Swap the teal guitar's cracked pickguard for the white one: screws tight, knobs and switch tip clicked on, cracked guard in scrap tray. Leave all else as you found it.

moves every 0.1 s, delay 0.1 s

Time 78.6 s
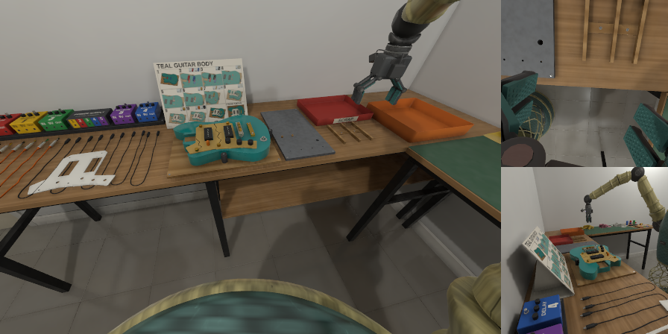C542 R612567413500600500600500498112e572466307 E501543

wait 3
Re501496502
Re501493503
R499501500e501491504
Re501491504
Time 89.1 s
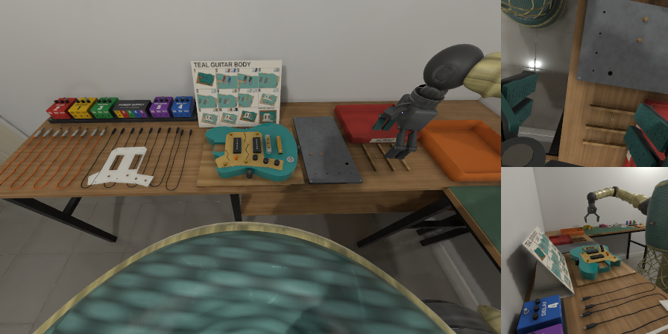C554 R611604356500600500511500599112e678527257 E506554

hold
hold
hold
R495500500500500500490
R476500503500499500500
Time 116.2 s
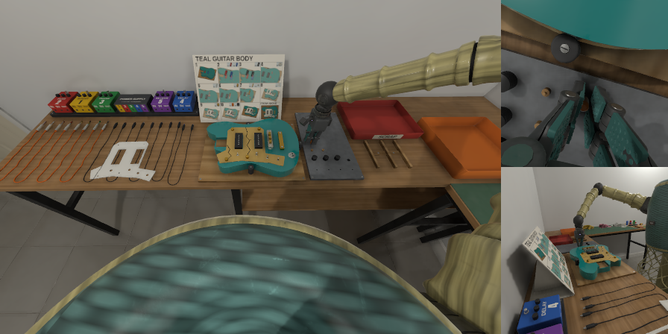C554 R571652399500600500499500600023e639526326 E507555

R499498500
R499490500
R499479500
R497467498500503500500e503485488
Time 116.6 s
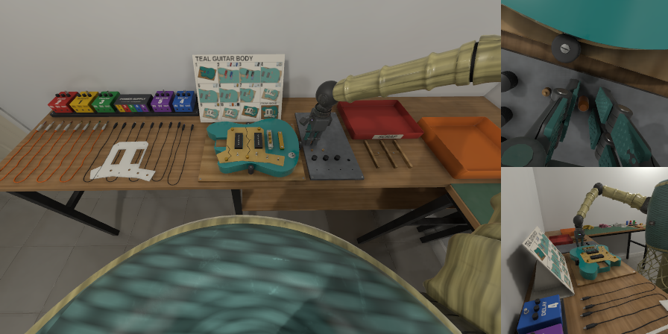C554 R571650399499600500499500600024e639525326 E507555

R493458496500508500500e501480486
R482458492500521500500e491472490
R470464488500535500497e480466496
R464477485499542500497e472467502
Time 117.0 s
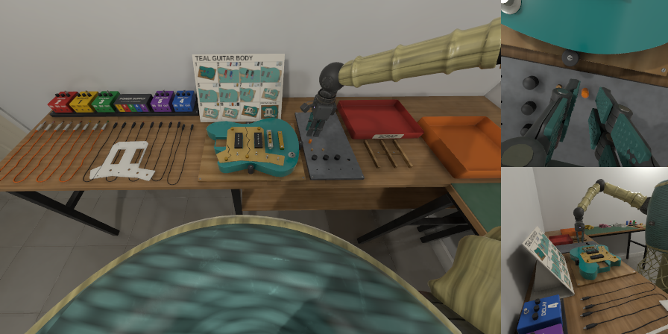C554 R567633398499600500515500599024e638515321 E507555

R462490484499544500500e467471507
R463497484499545500500e463472508
R463499484500545500500e459472508
R462499484500545500500e456472506
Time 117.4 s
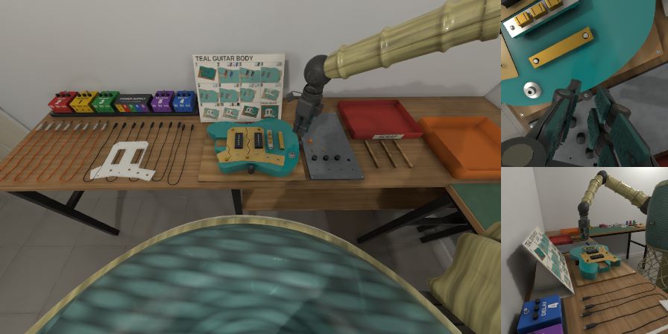C554 R551627391499600500573500568021e624502322 E507555

R462499484500546500500e451471505
R461499483500548500500e447471503
R460500482499549501500e441471501
R458500481499550501497e435471498
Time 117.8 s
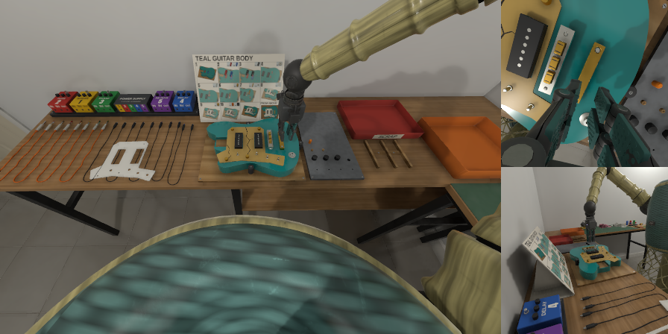C554 R534627384500600500600500504021e602488325 E507555

R457499481500552500500e430472494
R456499481500554500500e427475490
R456502481500554500500e425480488
R456505481500553500500e425486486
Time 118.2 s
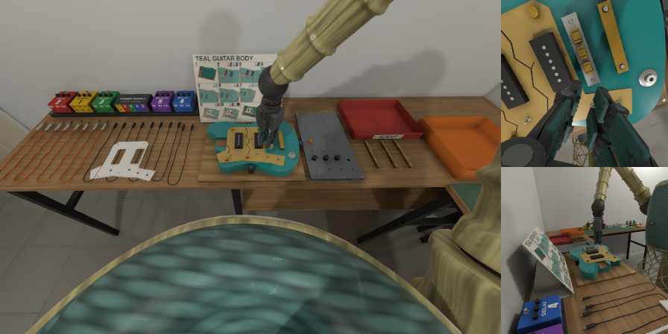C554 R516627375500600500573500431018e570476322 E507555

R464512484500544500500
R474519489500532501500
R486516495500518501500
R496508499
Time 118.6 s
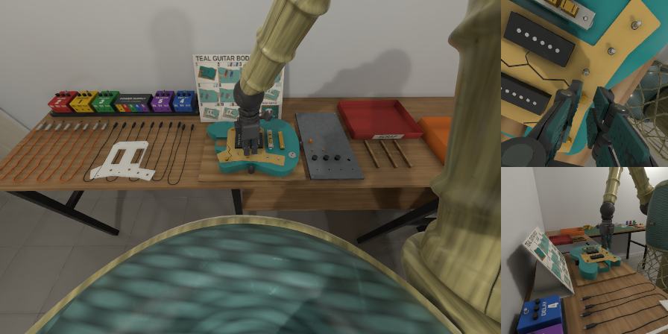C554 R500632368500600500514500401018e541473318 E507555

hold
hold
hold
hold
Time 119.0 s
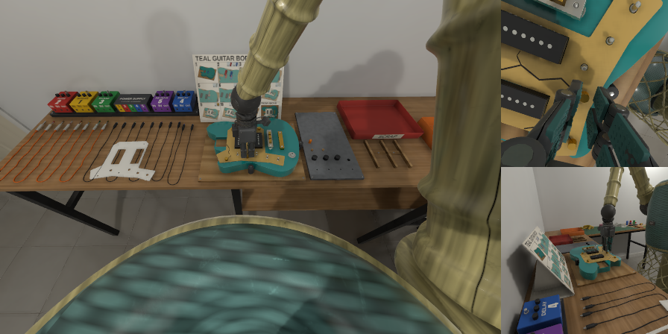C554 R498634368500600500509500400018e538474318 E507555

R500504500
R500509499
R499511500
R499510500
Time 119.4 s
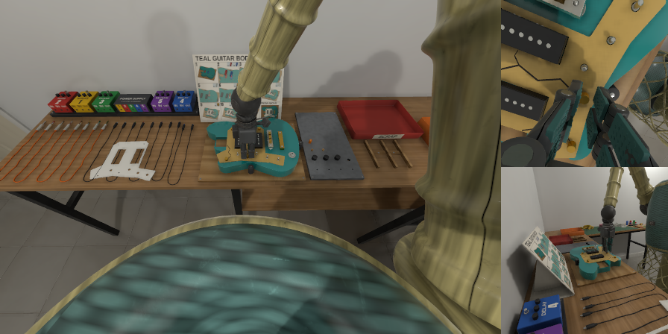C554 R499636368500600500509500400018e537475320 E507555

R500506500
R500502499500500500482
hold
hold
